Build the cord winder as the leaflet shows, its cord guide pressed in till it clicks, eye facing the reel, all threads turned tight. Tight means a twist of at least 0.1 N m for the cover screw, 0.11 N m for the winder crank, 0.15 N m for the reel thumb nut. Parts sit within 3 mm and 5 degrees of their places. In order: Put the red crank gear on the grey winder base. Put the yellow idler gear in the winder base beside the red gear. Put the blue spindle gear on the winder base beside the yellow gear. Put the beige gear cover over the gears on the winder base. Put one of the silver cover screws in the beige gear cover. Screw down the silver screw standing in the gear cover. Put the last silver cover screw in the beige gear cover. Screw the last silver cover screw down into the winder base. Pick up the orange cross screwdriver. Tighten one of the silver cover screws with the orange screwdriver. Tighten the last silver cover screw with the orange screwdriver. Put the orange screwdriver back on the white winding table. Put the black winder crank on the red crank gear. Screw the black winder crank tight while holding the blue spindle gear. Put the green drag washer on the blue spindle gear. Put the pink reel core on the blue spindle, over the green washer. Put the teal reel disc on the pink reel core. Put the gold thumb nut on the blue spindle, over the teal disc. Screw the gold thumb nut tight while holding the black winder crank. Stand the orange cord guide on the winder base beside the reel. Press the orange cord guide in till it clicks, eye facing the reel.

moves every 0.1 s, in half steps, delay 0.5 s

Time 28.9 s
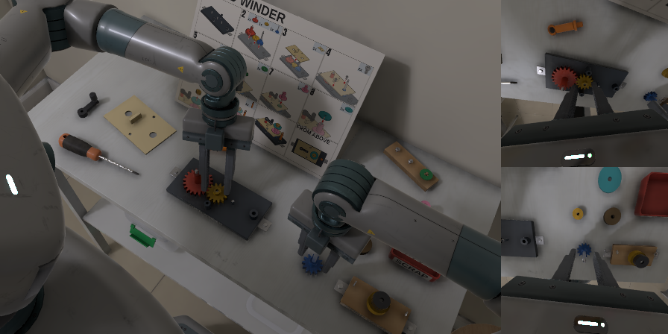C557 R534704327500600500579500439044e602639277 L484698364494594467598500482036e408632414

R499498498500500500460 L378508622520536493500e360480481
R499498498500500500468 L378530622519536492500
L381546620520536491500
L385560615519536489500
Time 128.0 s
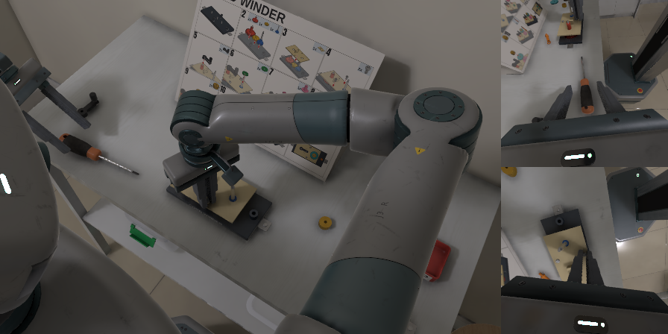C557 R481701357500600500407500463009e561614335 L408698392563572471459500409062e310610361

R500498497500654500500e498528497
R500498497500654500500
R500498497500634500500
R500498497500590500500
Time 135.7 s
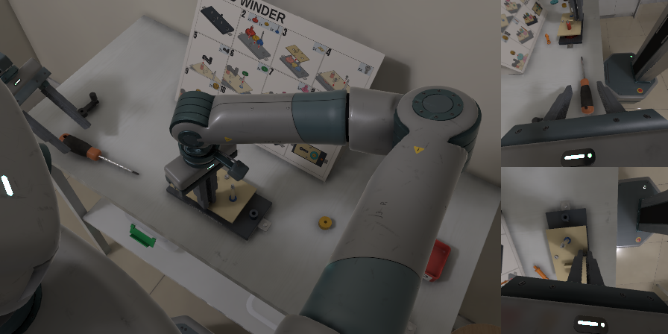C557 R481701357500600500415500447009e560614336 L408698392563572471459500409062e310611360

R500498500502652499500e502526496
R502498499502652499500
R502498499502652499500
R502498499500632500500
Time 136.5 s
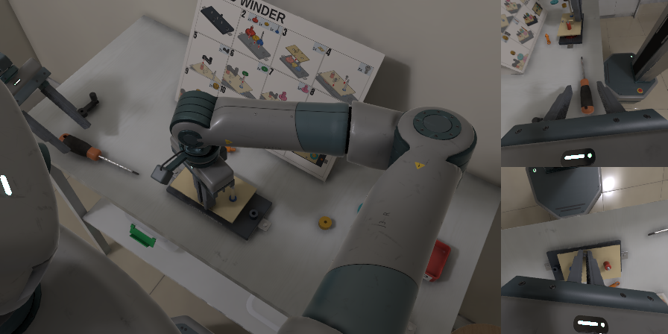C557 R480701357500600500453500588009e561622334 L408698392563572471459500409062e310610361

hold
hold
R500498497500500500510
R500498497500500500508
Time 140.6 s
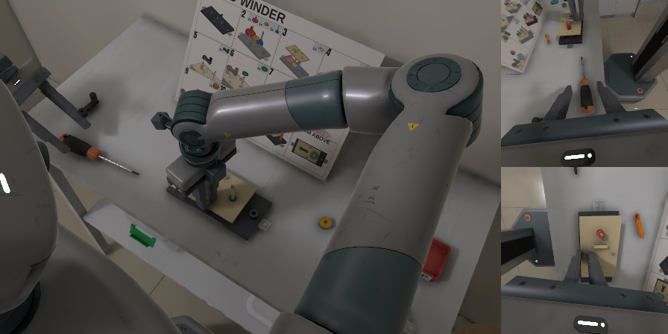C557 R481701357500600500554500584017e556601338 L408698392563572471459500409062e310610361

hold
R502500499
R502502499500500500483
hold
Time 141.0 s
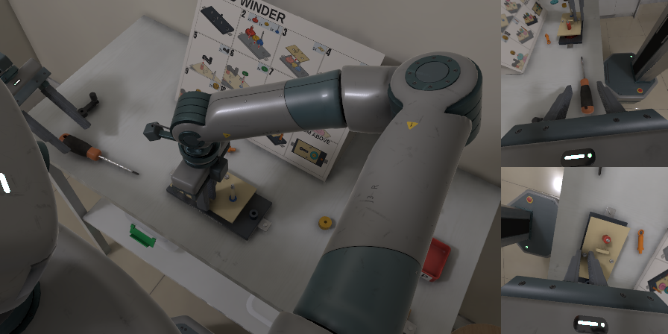C557 R480701357500600500543500590017e556600338 L408698392563572471459500409062e310610361

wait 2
R500500500500508500500
R500500500500546500500
R500500500500590500500e498506501
R500500500503624500500
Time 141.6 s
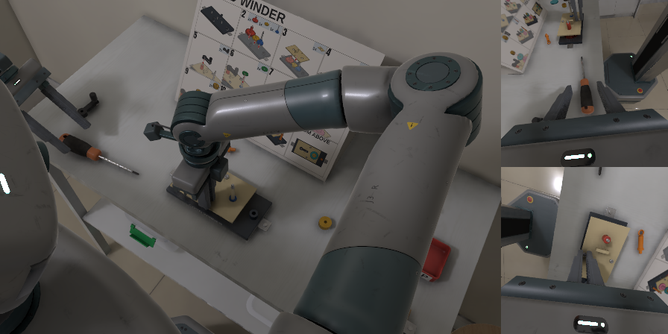C557 R481701357500600500543500590009e556601338 L408698392563572471459500409062e310610361

R500500500503642500500
R500500500502650499500
R500500500500652500500
R500500500500652500500e506518498
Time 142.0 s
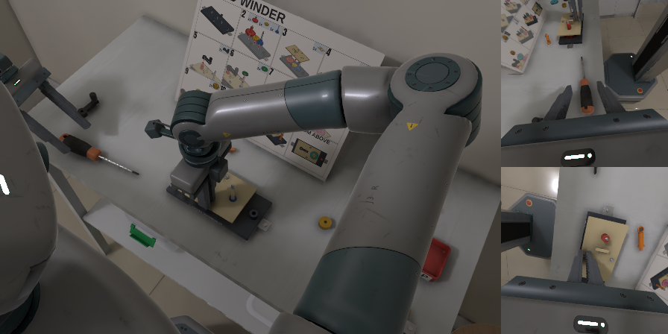C557 R481701357500600499559500581009e556601338 L408698392563572471459500409062e310610361

R500500500501652502500
R500500500503654500500
R500500500503654500500
R500500500502654499500e506518498
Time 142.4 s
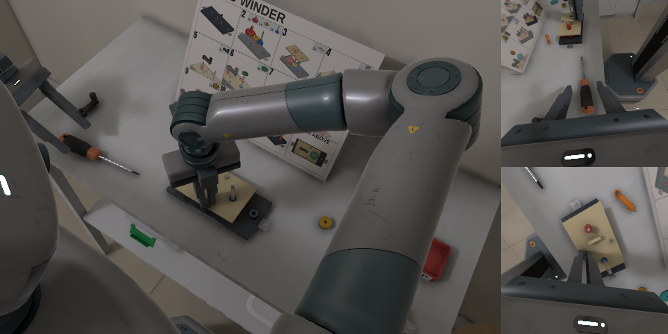C557 R481701357500600500599500517009e557603337 L408698392563572471459500409062e310610361

R500500500500652500500
R500500500501652502500
R500500500501654502500e503518498
R500500500503654500500
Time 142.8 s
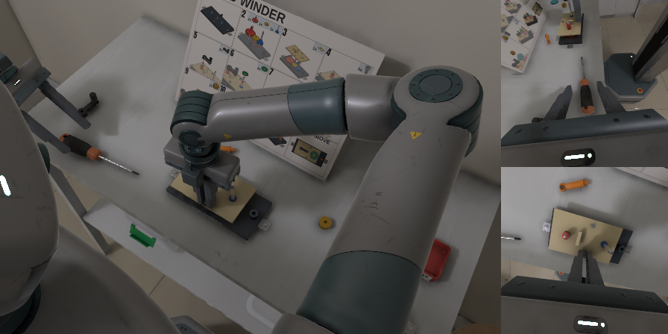C557 R481701357500600500580500439009e558606337 L408698392563572471459500409062e310610361

R500500500502654499500
R500500500502652499500
R500500500500654500500
R500500500503654500500
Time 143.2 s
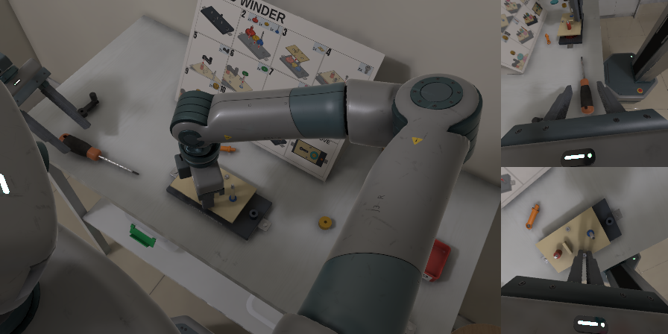C557 R481702357500600500510500401009e559609336 L408698392563572471459500409062e310610361

R500500500503654500500e508528494
R500500500503652500500
R500500500503652500500
R500500500500652500500e502528496
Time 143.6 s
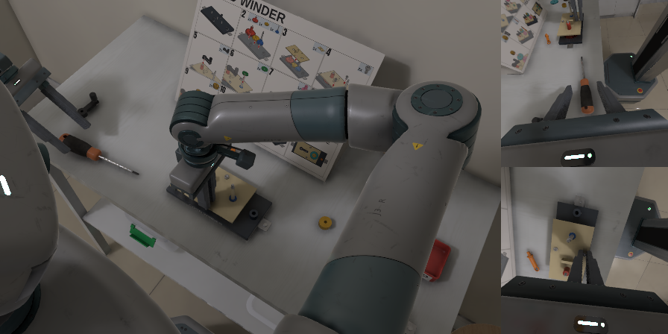C557 R481702357501600499434500425009e560612336 L408698392563572471459500409062e310610361

R500500500500654500500
R500500500500654500500
R500500500502654499500
R500498500502654499500e504528495
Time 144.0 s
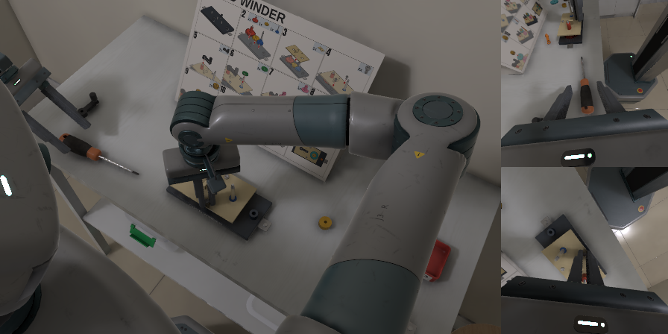C557 R481702357500600500400500497009e561617335 L408698392563572471459500409062e310611361

R500498500502646499500
R500498500503608500500
hold
hold
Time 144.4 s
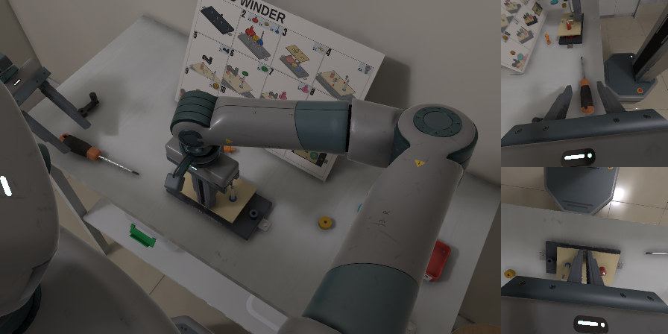C557 R481702357500600499430500571009e561621334 L408698392563572471459500409062e310611361

hold
R500498500500504500500
hold
hold
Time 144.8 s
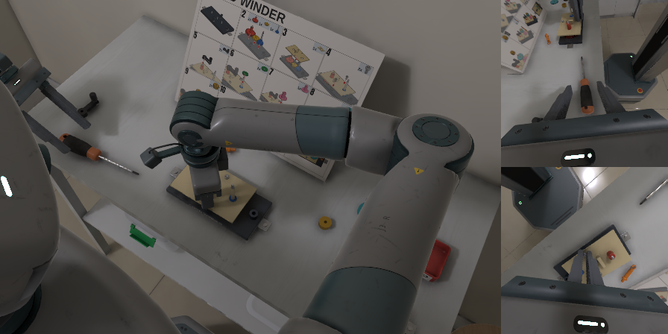C557 R481702357500600500485500599009e561625334 L408698392563572471459500409062e310611360

R500498500500502500510
R500498500501500502508
hold
R500498497500500500500
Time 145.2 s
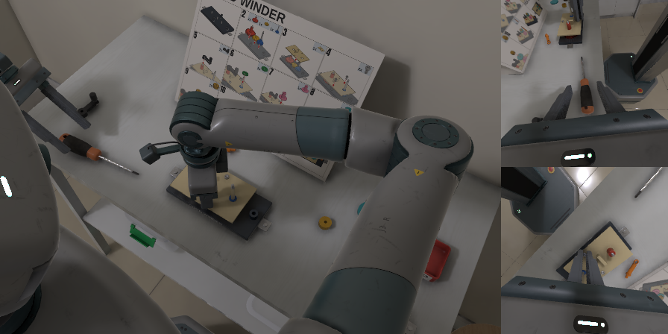C557 R481702357500600500490500599009e561625334 L408698392563572471459500409062e310611360

R500498497500494500500
R500498497500456500500
R500498497500410500500
R500498497500374500500e497468507
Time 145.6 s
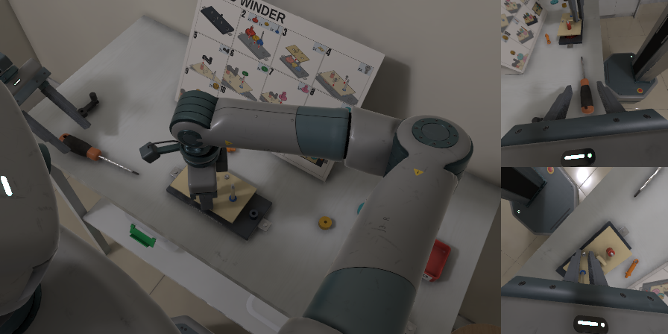C557 R480702357500600500490500599017e562625333 L408698392563572471459500409062e310611361

R500500497500358500500
R500500497500352500500
R500498497500350500500
R500498497500348500500
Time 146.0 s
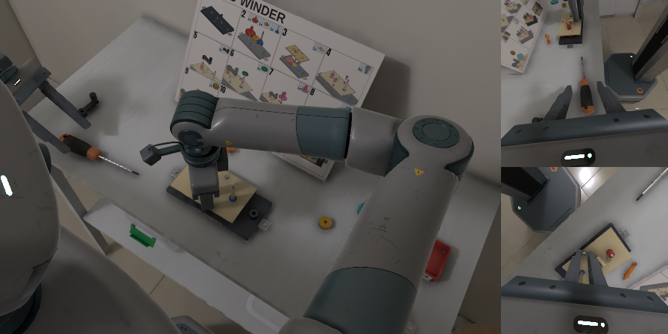C557 R480702357500600500464500593017e562624334 L408698392563572471459500409062e310611360

R500498497501348502500e496470505
R500498497501348502500
R500498497500350500500
R500498497500350500500
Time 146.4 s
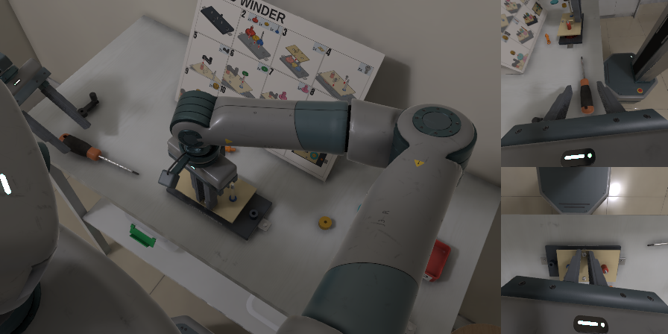C557 R480702357500600500412500548017e561619335 L408698392563572471459500409062e310610361

R500498497500348500500
R500498497500348500500e493478505
R502498499500348500500
R502498499500348500500
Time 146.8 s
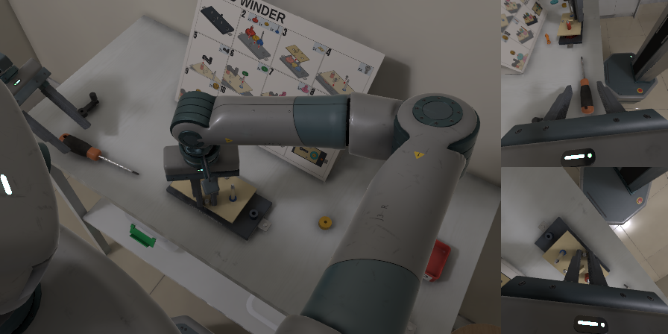C557 R480702357500600500409500459017e560615335 L408698392563572471459500409062e310611361

R500498497500348500500e495476503
R500498497500348500500
R500498497500348500500
R500498497500350500500
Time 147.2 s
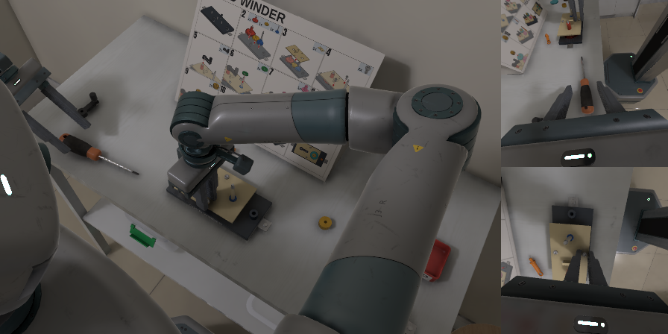C557 R480702357500600500458500409017e559611336 L408698392563572471459500409062e310611361

R500498497500350500500
R500498497500348500500e489478505
R500498497500348500500
R500498497500348500500
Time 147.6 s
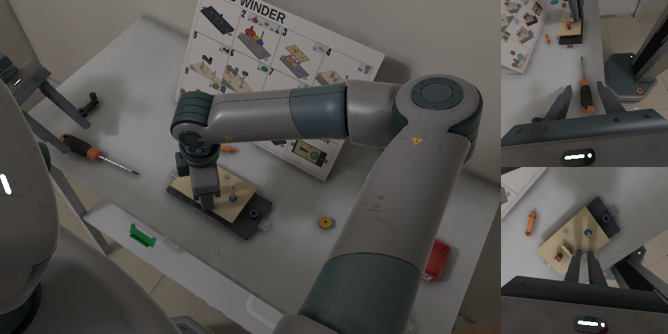C557 R481702357500600500538500407017e559608337 L408698392563572471459500409062e310610361

R500500497500348500500
R500498497500348500500
R500498497500348500500
R500498497500350500500e492484503
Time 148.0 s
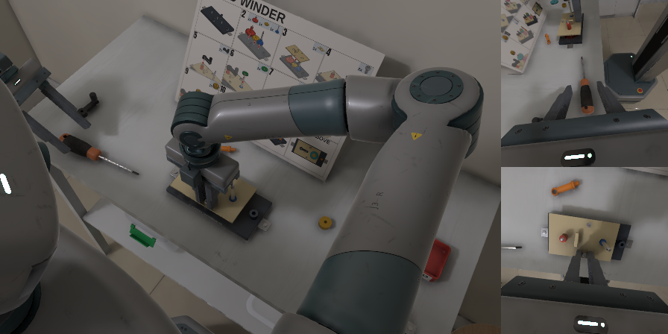C557 R480702357500600500593500464017e558604337 L408698392563572471459500409062e310610361

R500498497502356499500
R502498499502394499500
hold
R500498497500474500500
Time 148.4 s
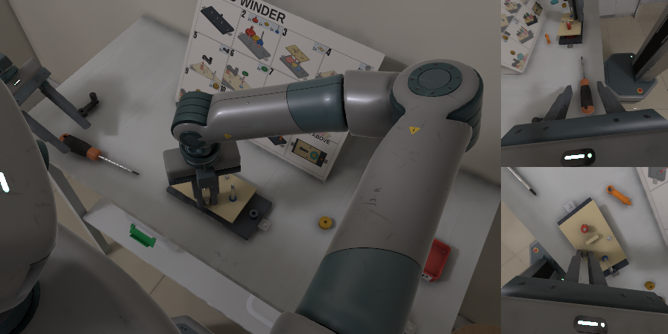C557 R480702357500600500590500544017e557603337 L408698392563572471459500409062e310610361

hold
hold
hold
R499498498500500500483
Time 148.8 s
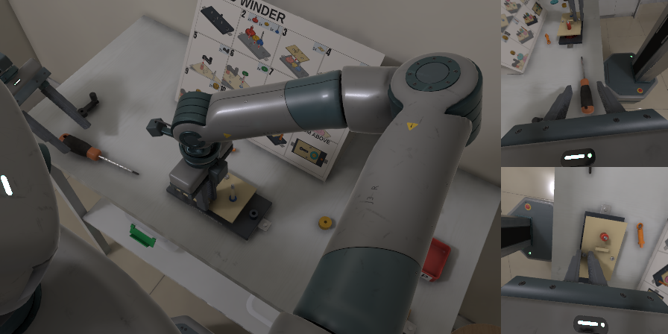C557 R481702357500600500545500589017e556600338 L408698392563572471459500409062e310611360

hold
hold
hold
R502498499500508500500
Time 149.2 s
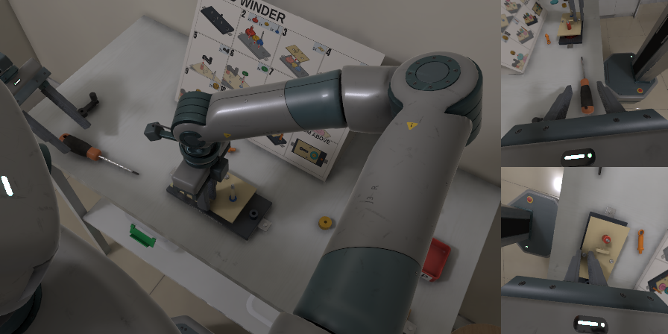C557 R481702357500600500543500590017e556600338 L408698392563572471459500409062e310611360

R502498499500546500500
R502498499500590500500
R502498499500624500500
R500498500502642499500e503510500
R500498500502648499500
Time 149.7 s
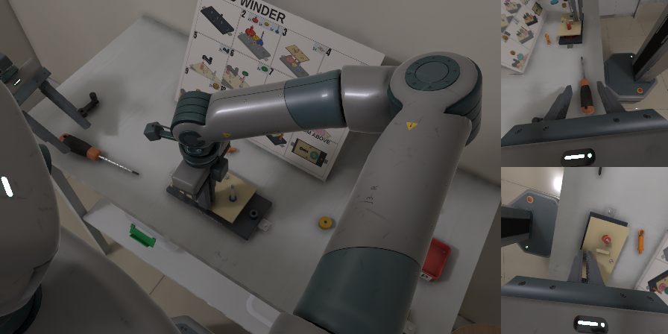C557 R481702357500600500543500590009e556600338 L408698392563572471459500409062e310611360

R500498500502650499500
R500498500502650499500
R500498500501652502500e503516498
R500498500503652500500
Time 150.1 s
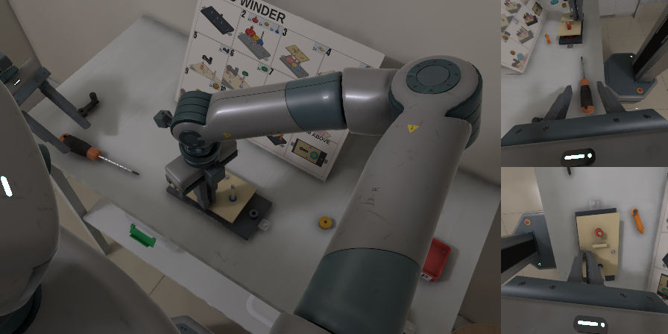C557 R481702357500600500584500554009e557602337 L408698392563572471459500409062e310611360

R500498500503652500500
R500498500503652500500
R500498500501652502500
R500498500501652502500e506520498
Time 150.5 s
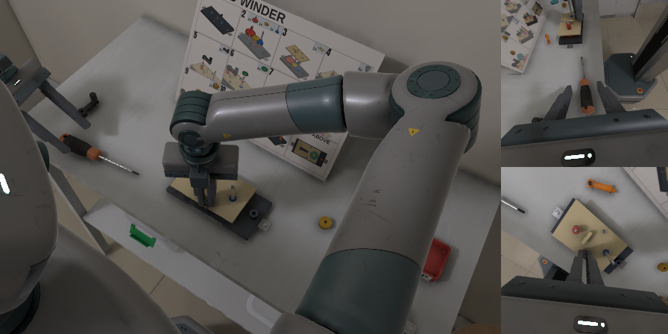C557 R481702357501600499597499476009e557605337 L408698392563572471459500409062e310610361

R500498500501652502500
R500498500503652500500
R500498500502652499500
R500498500502652499500e503524498
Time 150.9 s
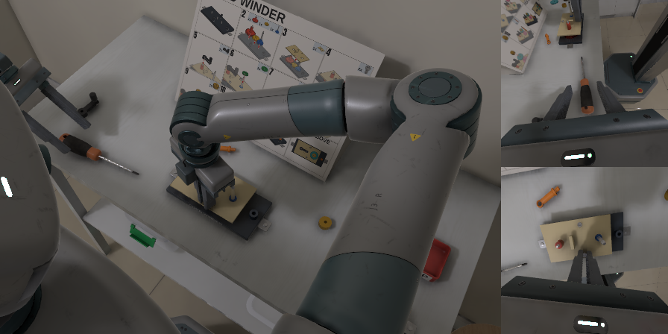C557 R481702357500600500548499412009e558607337 L408698392563572471459500409062e310611360

R500498500502652499500
R500498500503652500500
R500498500503652500500e507520495
R500498500503650500500
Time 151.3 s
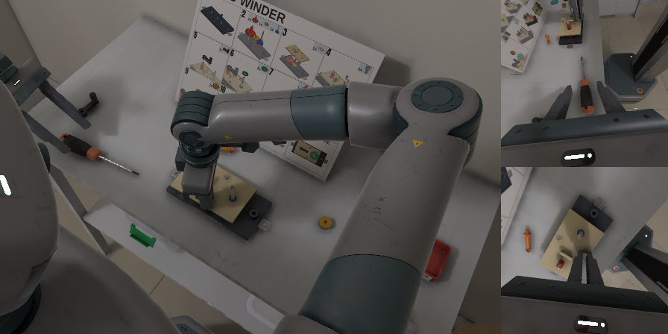C557 R481702357500600500469500405009e559611336 L408698392563572471459500409062e310610361

R500498500503650500500
R500498500502652499500
R500498500500652500500e504530495
R500498500500652500500
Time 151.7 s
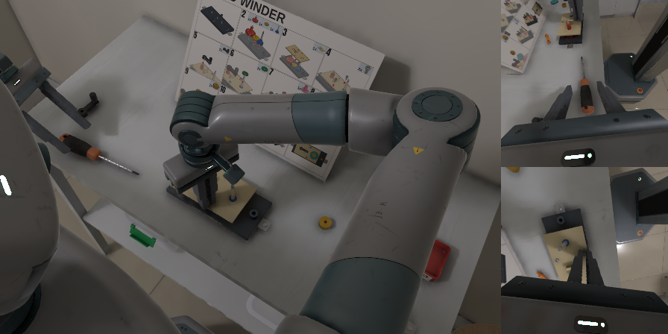C557 R481702357500600500409500458009e560614336 L408698392563572471459500409062e310611361

R500498500502652499500
R500498500502652499500e504528495
R500498500502644499500
R500498500503606500500
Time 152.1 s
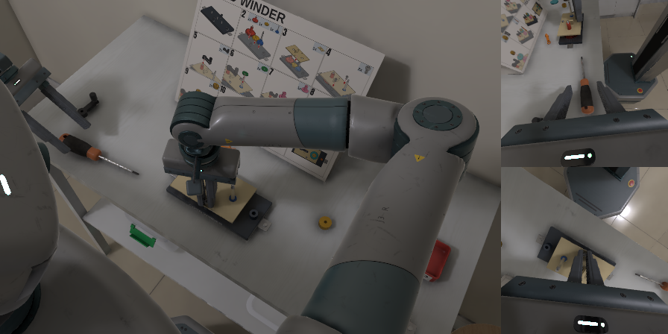C557 R481702357500600500407500538009e561618335 L408698392563572471459500409062e310610361

hold
hold
hold
hold
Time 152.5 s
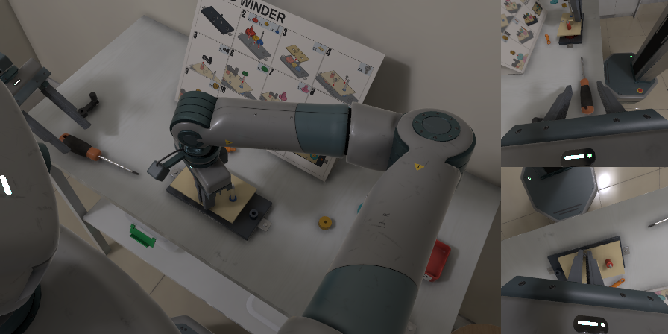C557 R481702357500600499472501596009e561623334 L408698392563572471459500409062e310611361

hold
R500498500500500500510
R500498500500500500508
hold
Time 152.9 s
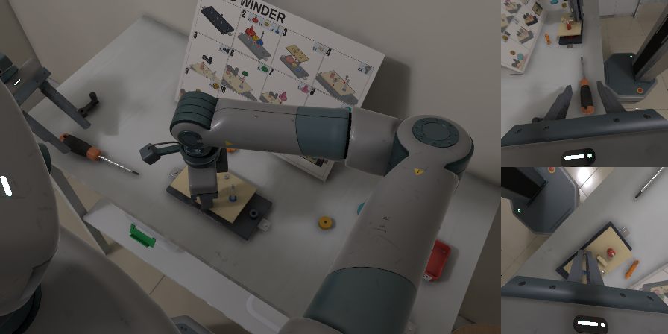C557 R481702357500600500490500599009e561625334 L408698392563572471459500409062e310611361

hold
R502498496501492502500
R502498496501454502500
R500498497500408500500
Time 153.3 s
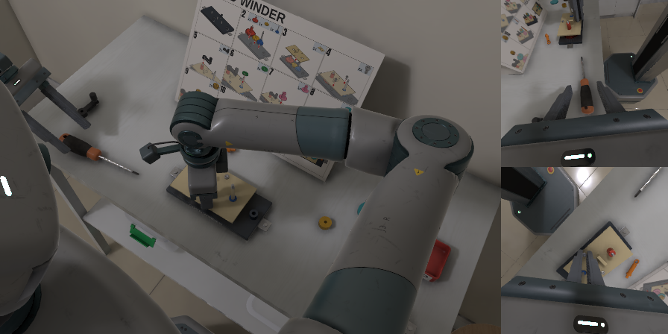C557 R480702357500600500490500600017e561625334 L408698392563572471459500409062e310611361

R500498497502374499500e496468508
R500498497502356499500
R500498497500350500500
R500498497500348500500
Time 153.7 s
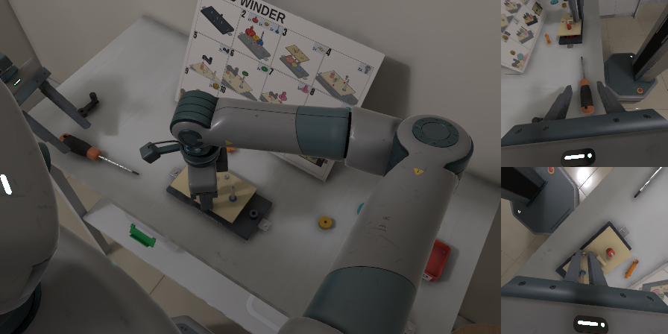C557 R481702357500600500484500599017e562624333 L408698392563572471459500409062e310611361

R500498497500346500500
R500498497500346500500e495470506
R500498497500346500500
R500498497500346500500
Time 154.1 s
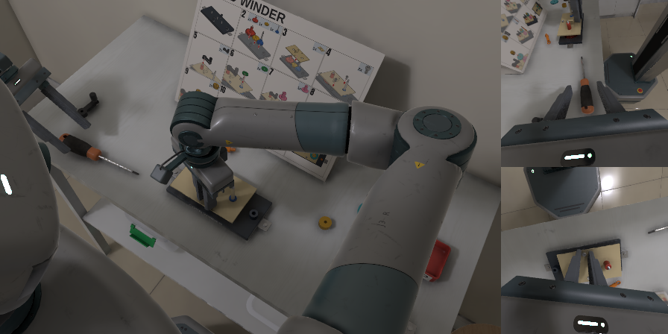C557 R481702357500600500423500564017e561620335 L408698392563572471459500409062e310611361

R500498497500348500500
R500498497500348500500
R500498497500346500500e492474506
R499498498500346500500
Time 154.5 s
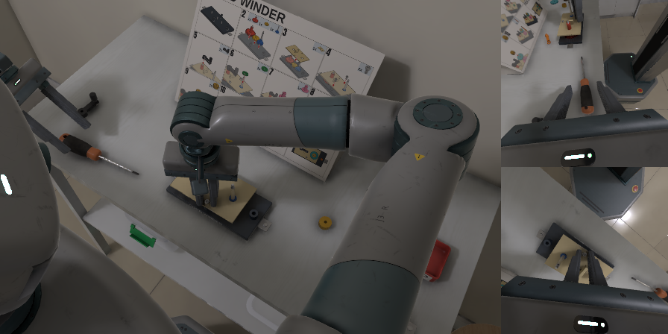C557 R481702357500600500403500477017e560615335 L408698392563572471459500409062e310610361

R502498499500346500500
R500498497500346500500
R500498497500346500500
R500498497500346500500e489480505
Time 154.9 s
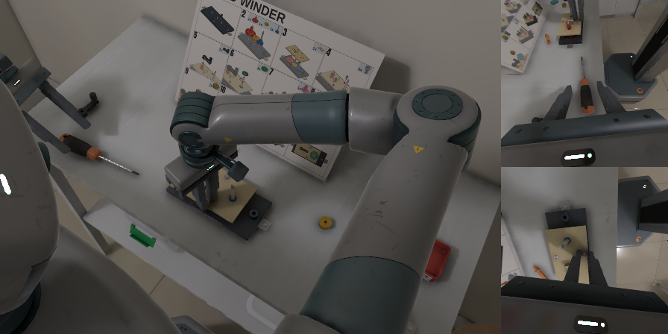C557 R481702357500600500443500418017e560612336 L408698392563572471459500409062e310611361

R500498497500348500500
R500498497500348500500
R500498497500346500500
R500498497500346500500e491478504
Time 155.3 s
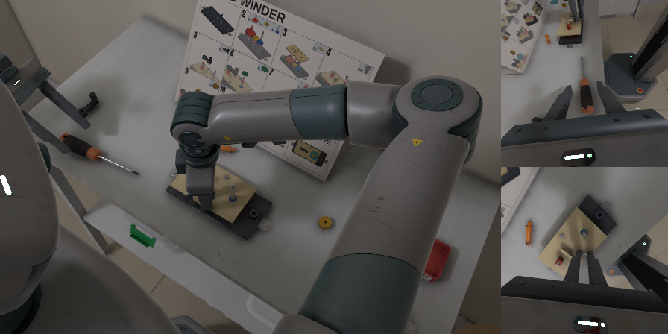C557 R481702357500600500522500402017e559608336 L408698392563572471459500409062e310611360

R500498497500346500500
R502498499500354500500
R502498499500392500500
hold
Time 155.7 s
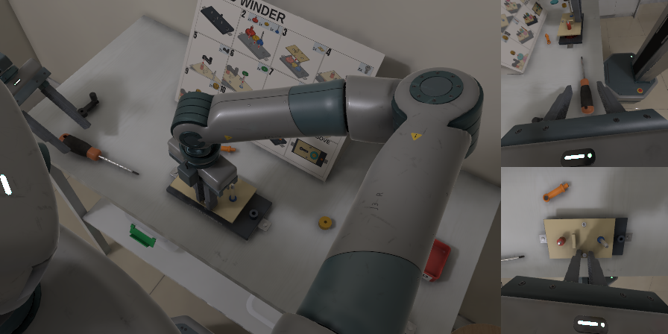C557 R481702357500600500587500450017e558605337 L408698392563572471459500409062e310611361

R500498497
hold
hold
hold
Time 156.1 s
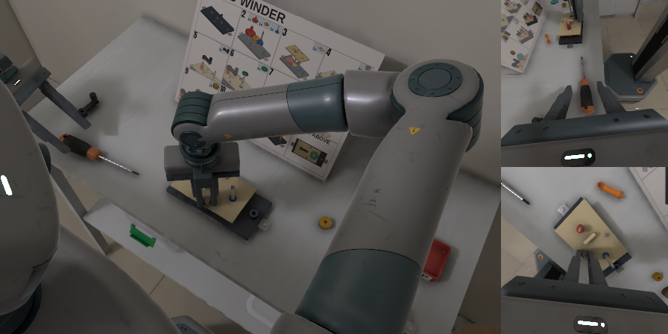C557 R481702357500600500597500525017e557602337 L408698392563572471459500409062e310611360

R500498497502500499483
hold
hold
R500500497500500500500
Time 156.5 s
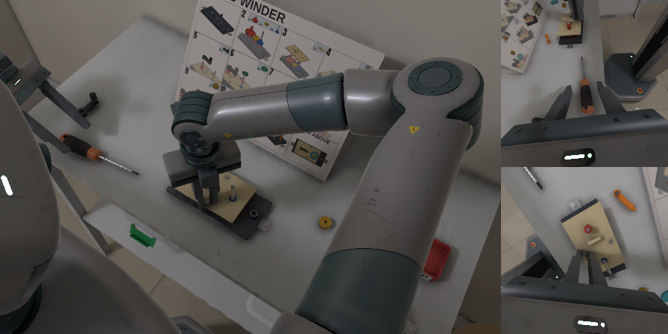C557 R481702357500600500593500536017e557602337 L408698392563572471459500409062e310611360

R500500497500508500500
R500500497500546500500
R500500497500590500500
R500500497500626500500e504512499
R500500497500644500500
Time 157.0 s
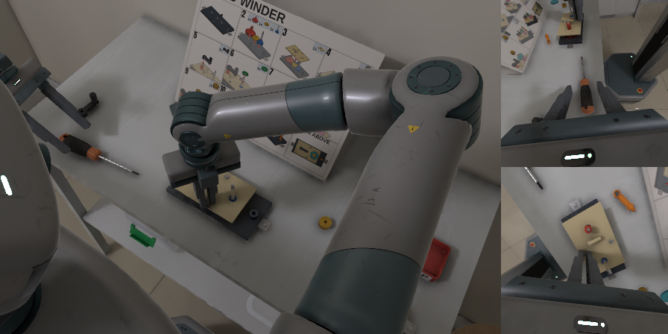C557 R481702357500600500593500536009e557602337 L408698392563572471459500409062e310611360

R500500497500652500500
R499498498500652500500
R499498498500654500500
R499498498501654502500e503520498
